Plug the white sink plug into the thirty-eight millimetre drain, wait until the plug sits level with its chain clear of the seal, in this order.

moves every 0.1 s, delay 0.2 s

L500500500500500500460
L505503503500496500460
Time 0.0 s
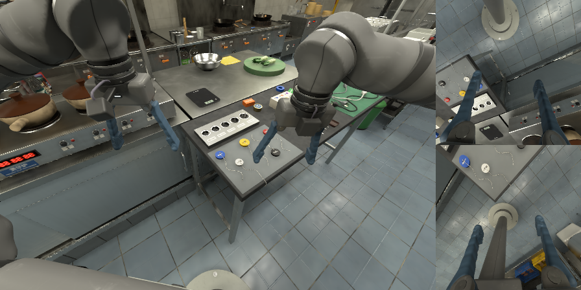C546 R543585319500600500600500497124e621535293 L458572320500600500400500503124e380536310

L513509509499489500460
L524516516498479500500
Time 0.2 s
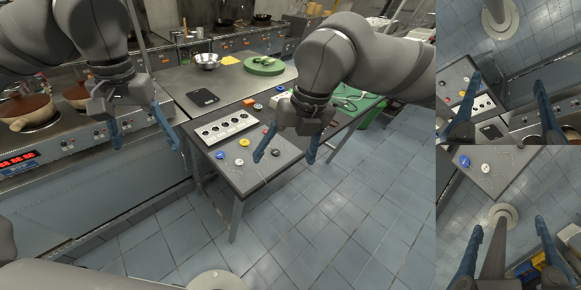C546 R543585319500600500600500497124e621535293 L458572320500600500400500502124e380536310

L533523522496471500500
L541528527496466499460
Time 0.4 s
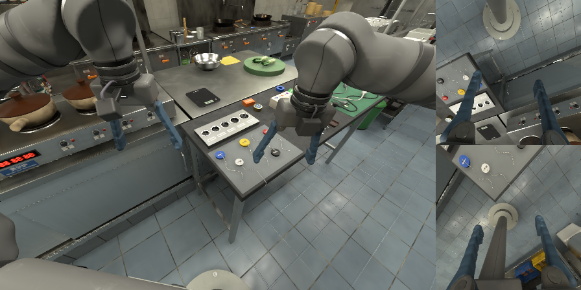C546 R543585319500600500600500496124e621535293 L462575323500600498401500489095e383537313

L546532530496463498460
L549534532497463498500
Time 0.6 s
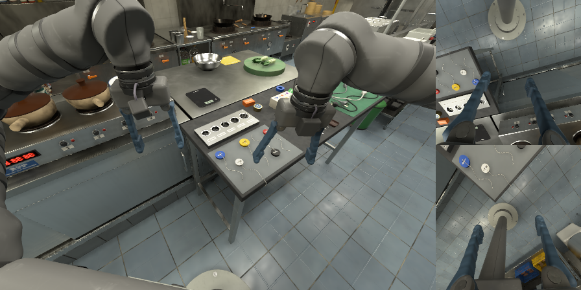C546 R543585319500600500600500496124e621535293 L467579326500600496403499475084e388540318

L550534533498462498500e542536526
L551534533498463497500
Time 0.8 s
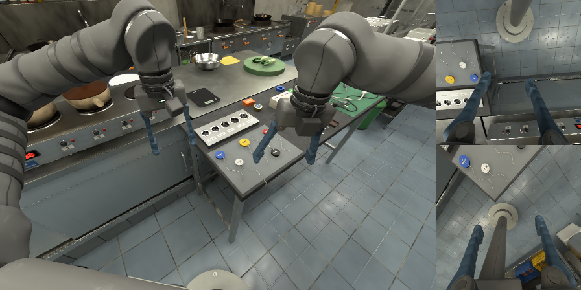C546 R543585319500600500600500496124e621535293 L475584331502600494411499455071e395545323

L551534533498462497500
L551535533498462496500
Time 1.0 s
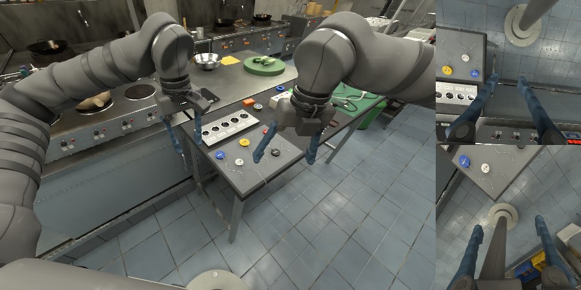C546 R543585319500600500600500496124e621535293 L485591338505600493426499433045e402550327

L551535533499462496500
L550536534499462495500
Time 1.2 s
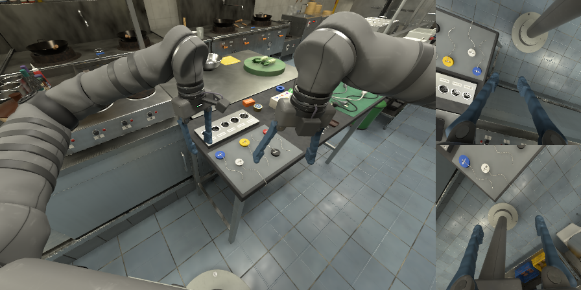C546 R543585319500600500600500496124e621535293 L491595342507599492437499422045e409556330

L549537533500462495500e539541505
L547541532500462495500e538541502
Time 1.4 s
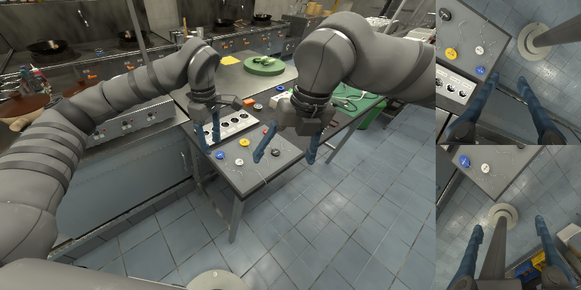C546 R543585319500600500600500496124e621535293 L502602349512599493460499408045e416562332

L545544531501462495500e534535500
L542547529501462495500e529528499
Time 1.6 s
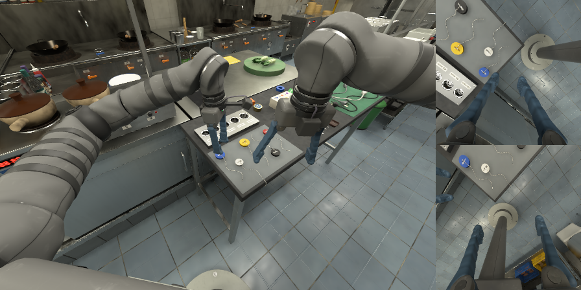C546 R543585319500600500600500496124e621535293 L508607353514599495475499403045e422569332

L539550527502463495500e525524498
L534551524502463495500e519520497
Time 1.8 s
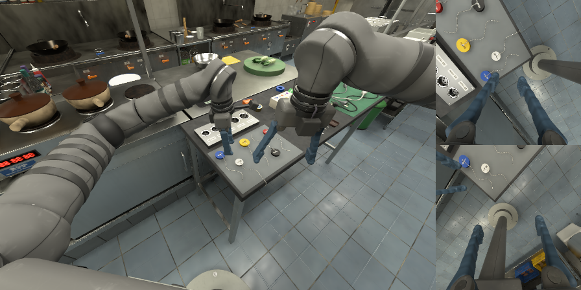C546 R543585319500600500600500496124e621535293 L516617358517598499502499400045e428573332

L527548520503462495500e515519496
L520541515503465496500e509515496
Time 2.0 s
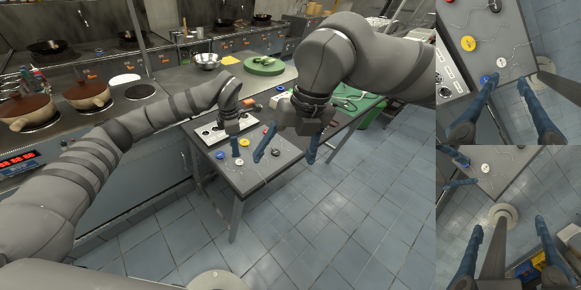C546 R543585319500600500600500496124e621535293 L522625362519598504523499403045e432577332

L513532510503470496500e505511497
L508522507502479497500e502505499
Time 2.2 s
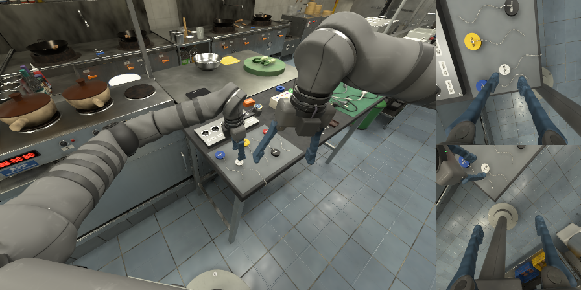C546 R543585319500600500600500496124e621535293 L524631364520598508538500407045e434579331

L504513504501488498500
L502507502e500498501
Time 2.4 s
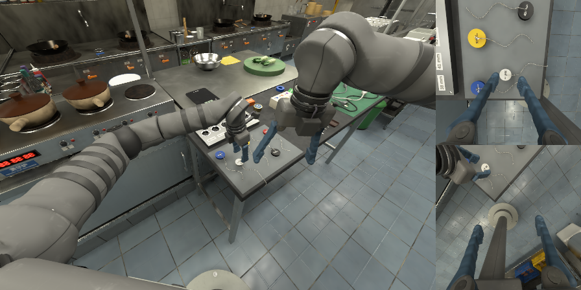C546 R543585319500600500600500496124e621535293 L526635365520597512551500414045e435581331

L501503501
hold
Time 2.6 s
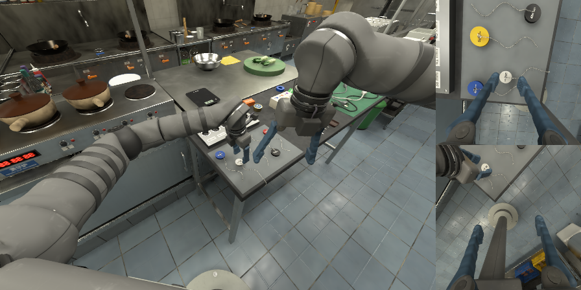C546 R543585319500600500600500496124e621535293 L527637366520597512554500416045e435581331

hold
hold
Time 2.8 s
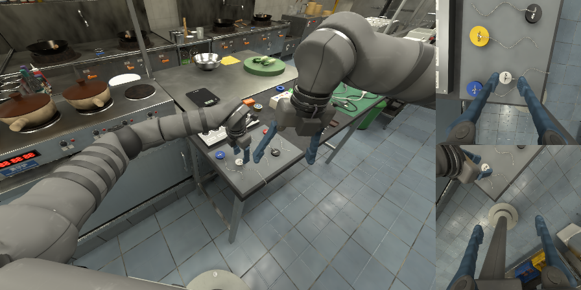C546 R543585319500600500600500496124e621535293 L527637366520597513554500416045e435580331

L498508503500500500471
L497516505
L497521505
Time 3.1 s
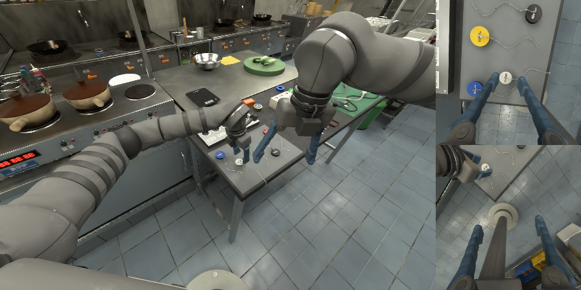C546 R543585319500600500600500496124e621535293 L527637366520597513554500416045e435580331

L498520503
L499515501501500500500
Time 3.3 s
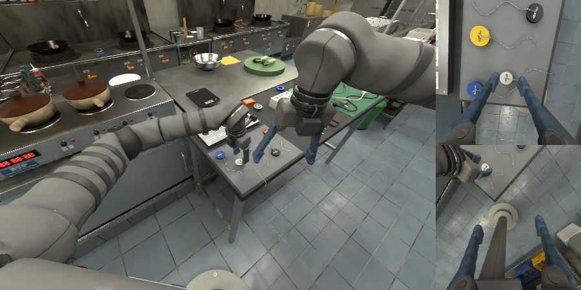C546 R543585319500600500600500496124e621535293 L526640367520597513554500416045e435582331

L500511500
hold
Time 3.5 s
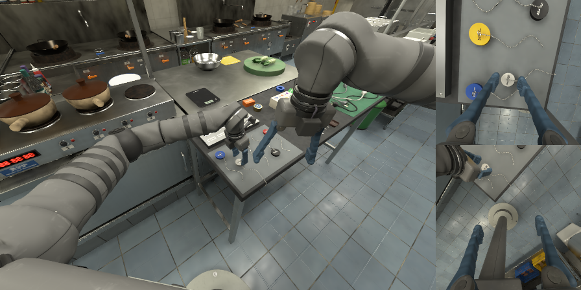C546 R543585319500600500600500496124e621535293 L526643367520597513554500416024e435583330

L500503501
hold
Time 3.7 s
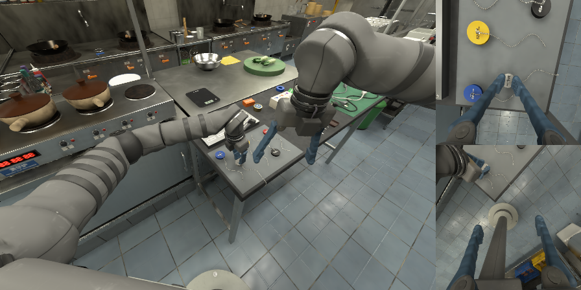C546 R543585319500600500600500496124e621535293 L526645367520597513555500416016e435584330

L500501500500500500484
L500500500
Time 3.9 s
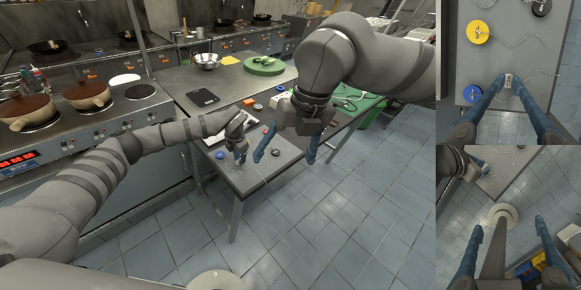C546 R543585319500600500600500496124e621535293 L526645368520597513555500416016e435584330

hold
hold
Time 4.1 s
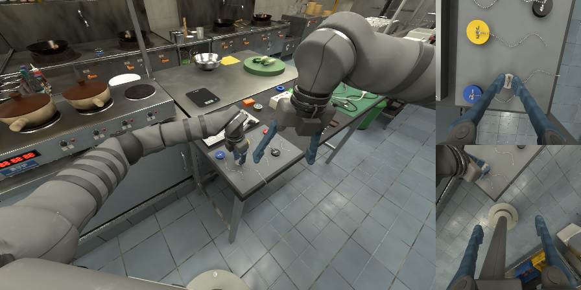C546 R543585319500600500600500496124e621535293 L526645368520597513555500416016e435584330

hold
hold
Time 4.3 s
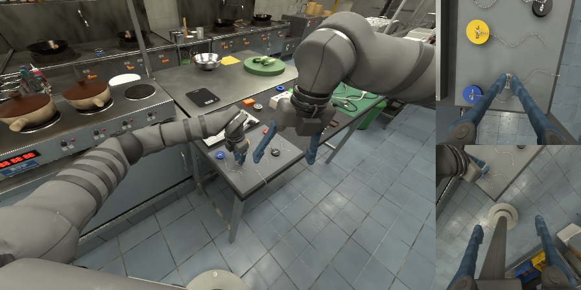C546 R543585319500600500600500496124e621535293 L526645368520597513555500416001e435584330

hold
hold
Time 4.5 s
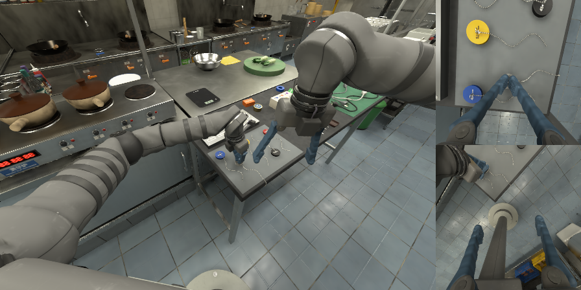C546 R543585319500600500600500496124e621535293 L526645368520597513555500416001e435584330

L500493500
L499484500
L498470502
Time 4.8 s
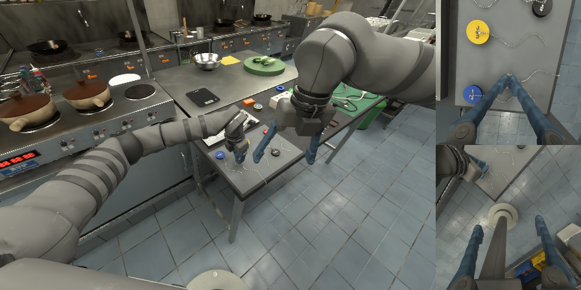C546 R543585319500600500600500496124e621535293 L526645368520597513555500416001e435584330

L496458504
L494447507
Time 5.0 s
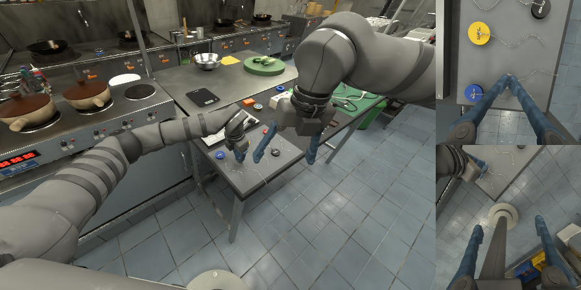C546 R543585319500600500600500496124e621535293 L525640368520597514555500416001e434582330

L490439510
L486435514e493462508
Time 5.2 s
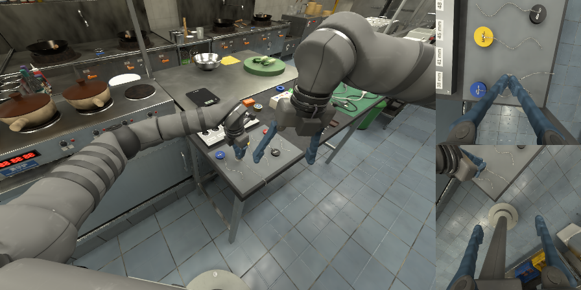C546 R543585319500600500600500497124e621535293 L525633369520597514555500416001e433577332

L483435518
L477439523
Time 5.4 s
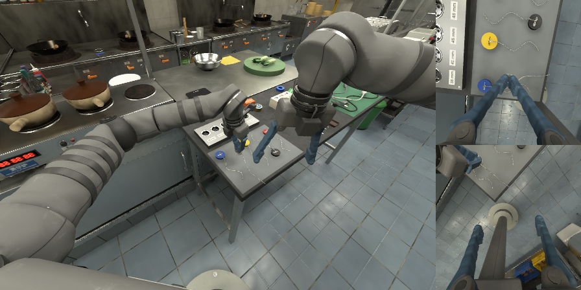C546 R543585319500600500600500496124e621535293 L523623371520597514555500416001e432571333

L472447529
L463467536
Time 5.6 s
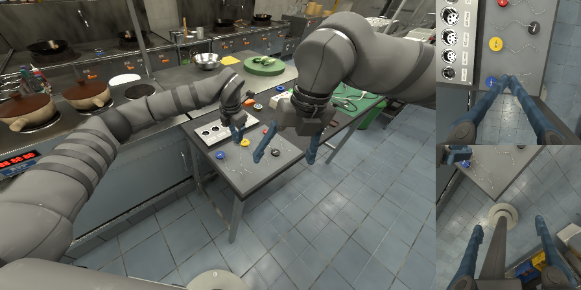C546 R543585319500600500600500496124e621535293 L520612374520597513555500416001e430565334

L458489541
L458515542
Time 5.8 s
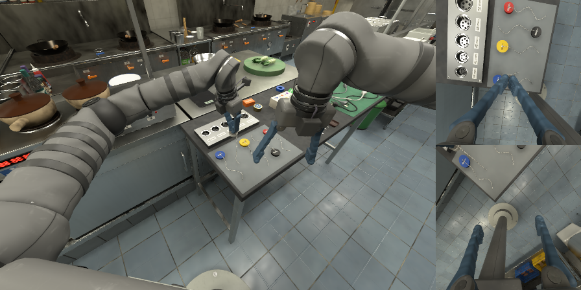C546 R543585319500600500600500496124e621535293 L513604381520597513554500416001e428559335

L461533541
L466547536
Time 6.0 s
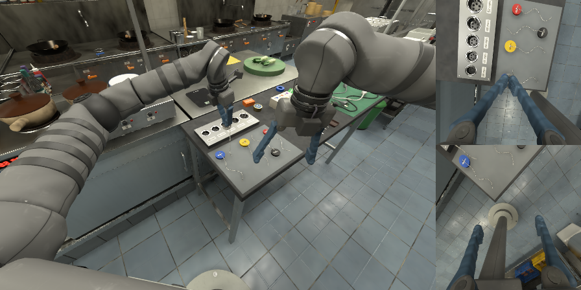C546 R543585319500600500600500496124e621535293 L506607388520597513554500416001e425558334

L470553533
L475552528
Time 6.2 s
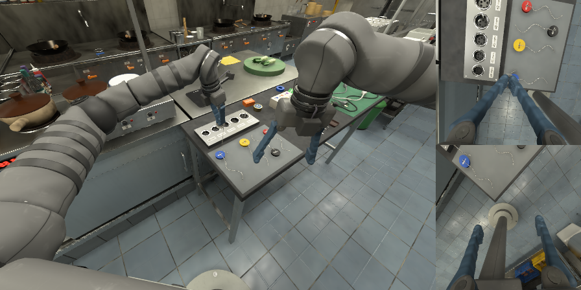C546 R543585319500600500600500496124e621535293 L501612393520597512554499416001e423561334

L479547523e501526496
L485537518
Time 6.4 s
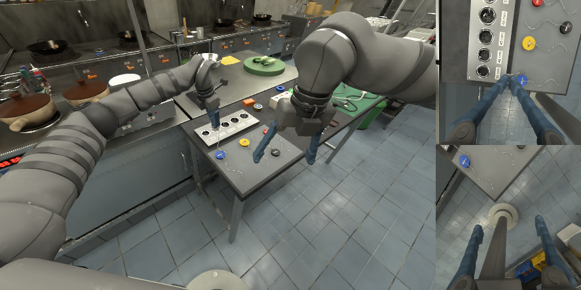C546 R543585319500600500600500496124e621535293 L497621398520597512554499416001e423566333

L489527513
L493517509
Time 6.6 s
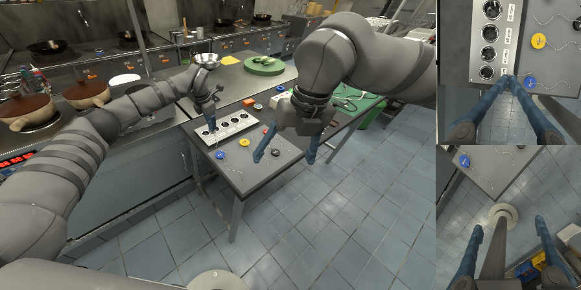C546 R543585319500600500600500496124e621535293 L493629402520597513554500416001e423570332

L495510505
L498505503
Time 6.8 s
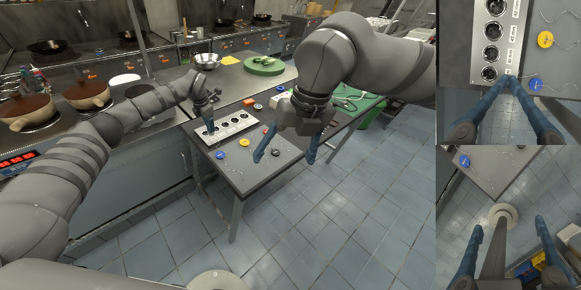C546 R543585319500600500600500496124e621535293 L492632403520597513554500416001e424571332

hold
hold
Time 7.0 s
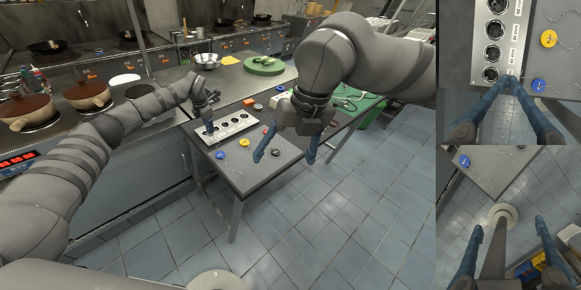C546 R543585319500600500600500497124e621535293 L492633403520597513554500416001e424572332

hold
hold
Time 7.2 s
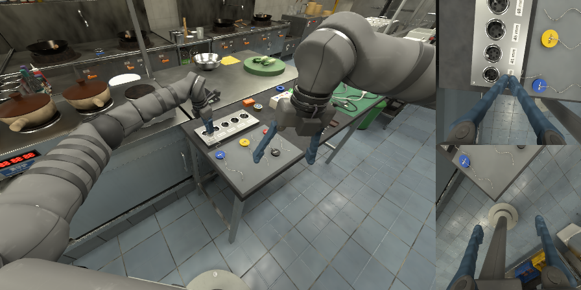C546 R543585319500600500600500496124e621535293 L492633404520597513555500416001e424572332

L496502506
L491503513
L486505521
L484506525
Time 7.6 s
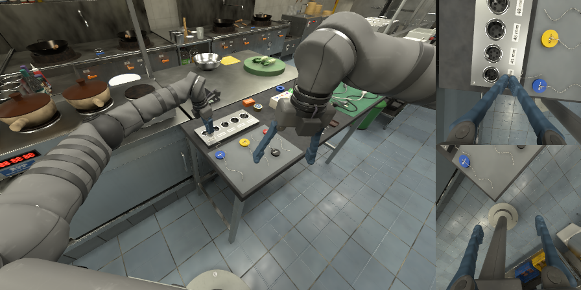C546 R543585319500600500600500496124e621535293 L491633404520597513555500416001e425572332

L485508524
L487511521
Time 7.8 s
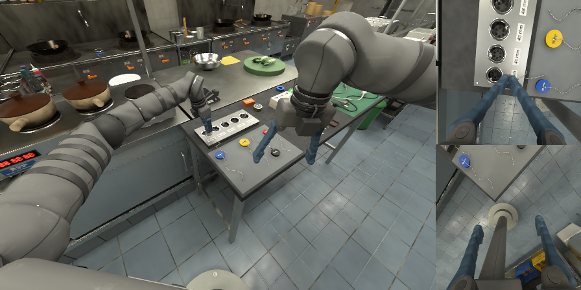C546 R543585319500600500600500496124e621535293 L489634408520597513554500416001e427571333

L492513514
L496515508
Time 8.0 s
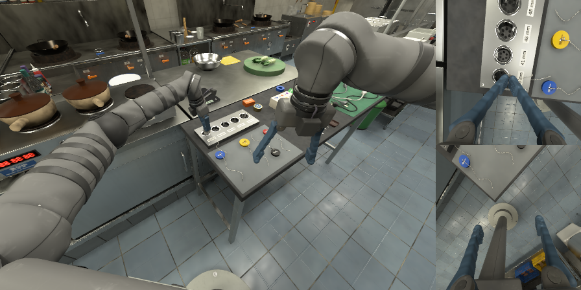C546 R543585319500600500600500496124e621535293 L487635412520597513554499416001e429571333

L499514503
L500513500
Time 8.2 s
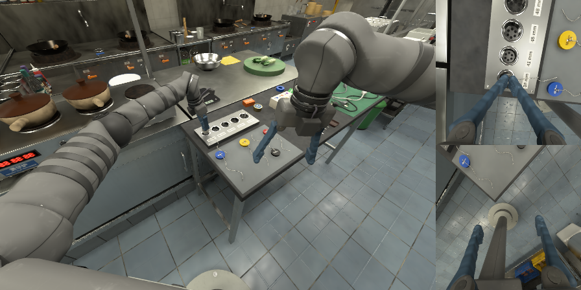C546 R543585319500600500600500496124e621535293 L485637414520597513554500416001e431571333

L499510500
L499508500
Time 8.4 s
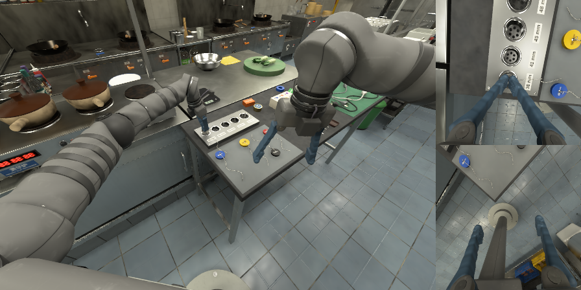C546 R543585319500600500600500497124e621535293 L485640414520597513554500416001e432573333

hold
hold
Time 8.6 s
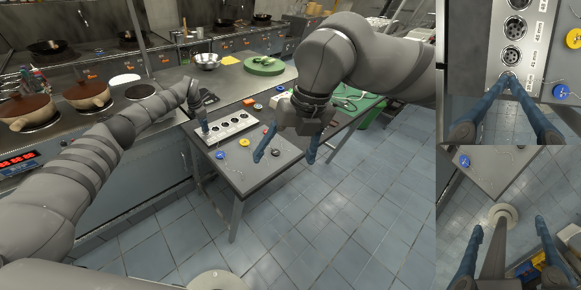C546 R543585319500600500600500496124e621535293 L485642414520597513554500416001e432573333

L499501500
hold
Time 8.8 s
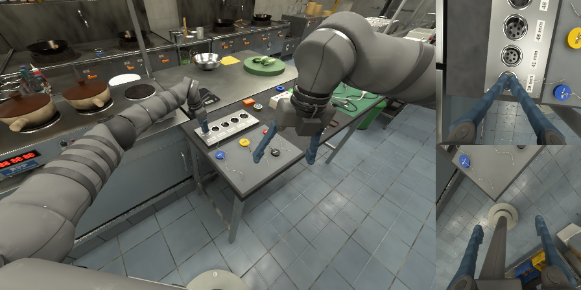C546 R543585319500600500600500496124e621535293 L485642415520597513554500416001e432574333

hold
L500503500
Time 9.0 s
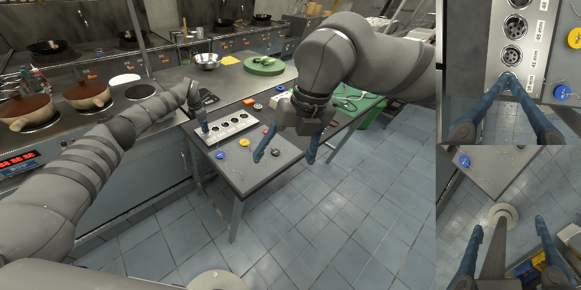C546 R543585319500600500600500496124e621535293 L485642415520597513554500416001e432574333

L500505500
L500507500
L500508500
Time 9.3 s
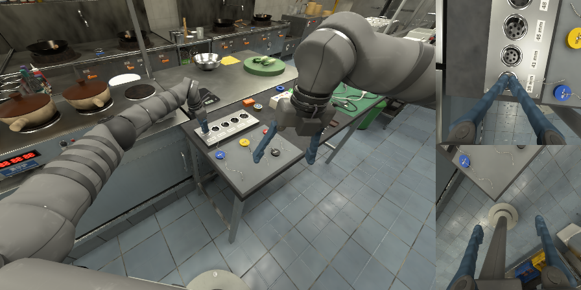C546 R543585319500600500600500497124e621535293 L485642414520597513555500416001e432574333

L500509500
hold
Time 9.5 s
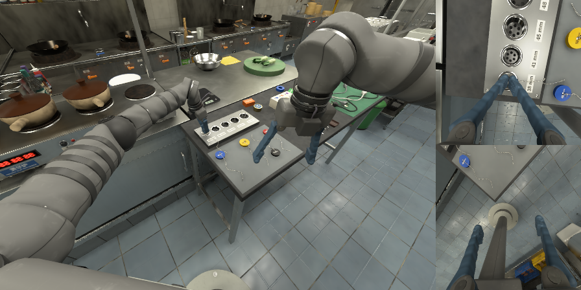C546 R543585319500600500600500496124e621535293 L485643415520597513555500416001e432574333

hold
L500505500
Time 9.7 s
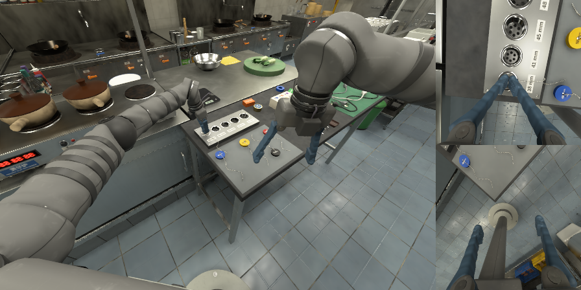C546 R543585319500600500600500496124e621535293 L485643415520597513555500416001e432574333

L500502500
L499501500
